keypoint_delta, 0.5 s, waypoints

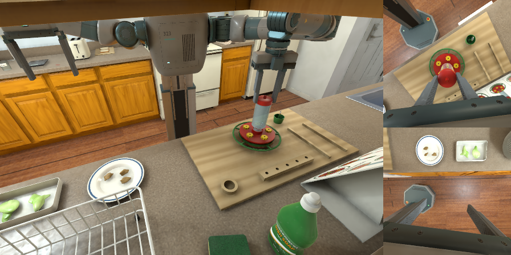R -488 203 615, 0 100 0, -98 0 -22, 128. L 262 318 601, 0 100 -1, 100 0 -3, 56. Base. Camera 519, -2 59 81, 100 3 0

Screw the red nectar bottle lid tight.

R501500499500500500500500500 L500500499516499501488500502 B500500500
